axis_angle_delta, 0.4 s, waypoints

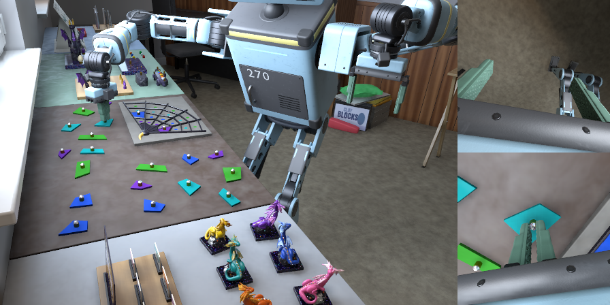R 499 -478 828, 0 0 -100, -100 -5 0, 9. L 368 429 1050, 0 0 -100, 0 -100 0, 110. Base. Camera 1369 626 1388, -75 -48 -46, -55 84 3

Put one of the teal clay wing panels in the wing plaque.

right position: -0.7 0.3 3.9; rotation: 0.00 -0.01 1.00 3.2; gripper: 0.0
base: 0.0 0.0 0.0
